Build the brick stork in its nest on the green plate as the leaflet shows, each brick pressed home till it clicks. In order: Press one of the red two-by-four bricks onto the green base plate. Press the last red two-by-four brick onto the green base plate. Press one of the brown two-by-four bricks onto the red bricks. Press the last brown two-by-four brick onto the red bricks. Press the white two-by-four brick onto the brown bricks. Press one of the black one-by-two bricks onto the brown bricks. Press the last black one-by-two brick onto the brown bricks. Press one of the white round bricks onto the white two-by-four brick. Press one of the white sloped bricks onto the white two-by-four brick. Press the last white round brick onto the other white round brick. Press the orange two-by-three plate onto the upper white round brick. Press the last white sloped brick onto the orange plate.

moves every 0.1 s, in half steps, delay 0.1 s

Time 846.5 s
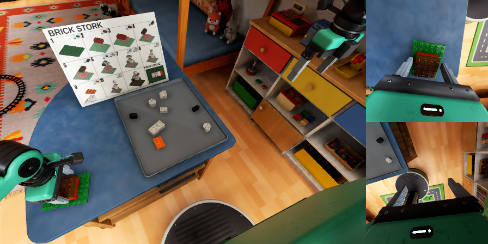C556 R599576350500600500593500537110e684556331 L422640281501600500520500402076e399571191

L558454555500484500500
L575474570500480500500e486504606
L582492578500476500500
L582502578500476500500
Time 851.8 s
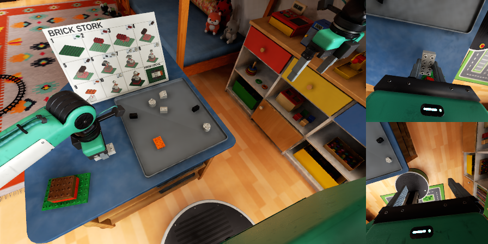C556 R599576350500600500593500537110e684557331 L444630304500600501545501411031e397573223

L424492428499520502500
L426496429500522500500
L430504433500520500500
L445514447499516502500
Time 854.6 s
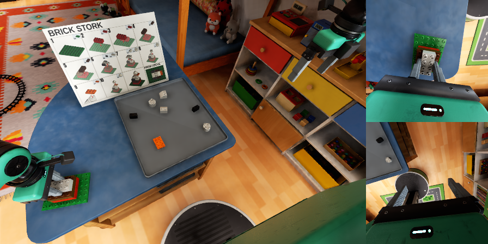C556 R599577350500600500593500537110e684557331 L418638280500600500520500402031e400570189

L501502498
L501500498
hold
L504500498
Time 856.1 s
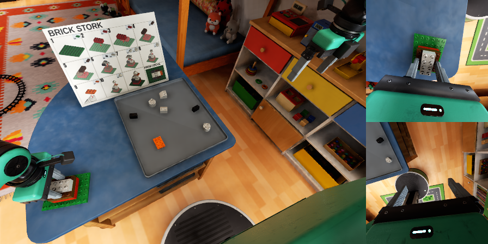C556 R599577350500600500593500537110e684557331 L418637280501600500520500402048e400570189

L532444524500486500500e490494536
L549454538500476500500e486494559
L563470551500466500500
L569486557500462500500
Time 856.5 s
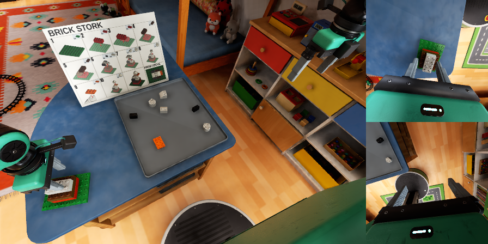C556 R599576350500600500593500537110e684556331 L422628284501600500528500404048e398569196

L573496557500462500500
L573504557500462500500
L572506559500462500500
L570508558501462498500
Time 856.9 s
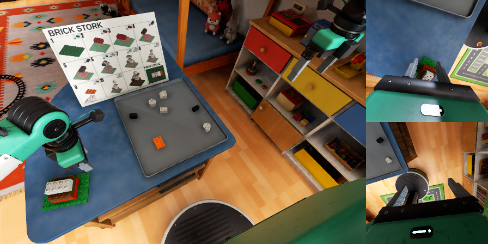C556 R599577350500600500593500537110e684557331 L437625296500600500553500415048e397571215

L573508557501462498500e511504595
L573508557500462500500e516508595
L570506558500462500500e521510594
L571508556501462498500
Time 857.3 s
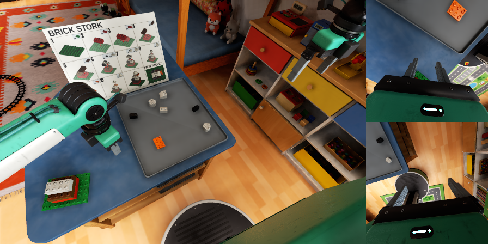C556 R599576350500600500593500537110e684556331 L454627311500600500577500437048e399572236

L570506558501462498500
L572506559500462500500
L572508559502462501500
L571508556502462501500
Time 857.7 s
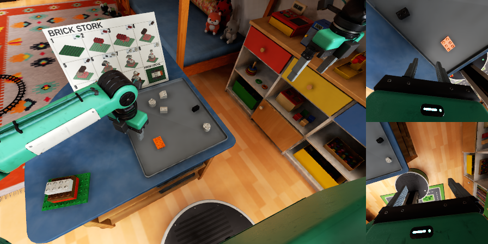C556 R599576350500600500593500537110e684557331 L469629324500600500592500462048e406575256

L571508556501462498500e546508576
L570508558501462498500
L570506558502462501500
L573508557502462501500
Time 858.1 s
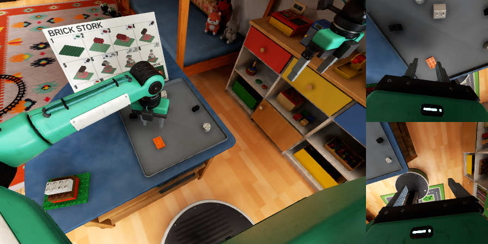C556 R599576350500600500593500537110e684556331 L484631336500600500599500490048e416576273

L573508557501462498500
L571508556501462498500
L570508558502462501500e568504561
L569508557502462501500
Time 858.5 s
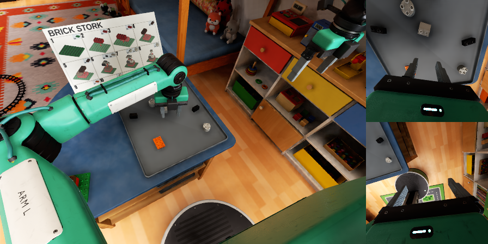C556 R599577350500600500593500537110e684556331 L499633349500600501598500519048e430579288

L571508556501462498500
L571510556501462498500
L568512554502464501500
L558516548502470501500
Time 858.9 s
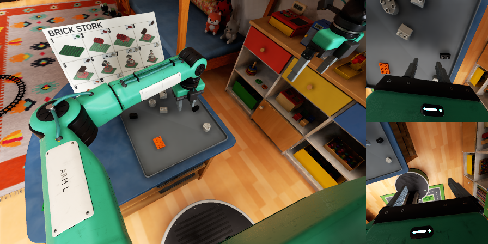C556 R599577350500600500593500537110e683557331 L514635362500600500589500546048e446580300

L546520536502476501500
L527522521503486499500
L510520506
hold
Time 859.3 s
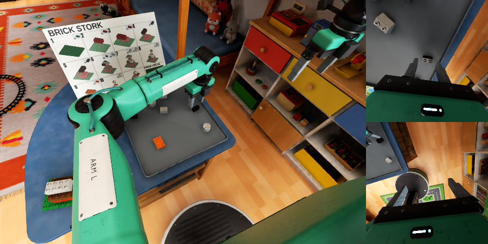C556 R599577351500600500593500537110e683557331 L524640370499600501579500562048e458583305

L501502498
hold
hold
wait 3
L503508499e507498504
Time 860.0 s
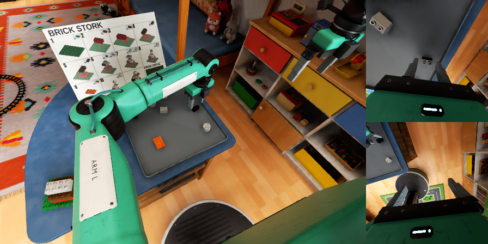C556 R599577350500600500593500537110e683557331 L524641370500600502579499562048e458584305

L503518499497502501500e510502503
L503524499e509514501
L503526499
L501520498
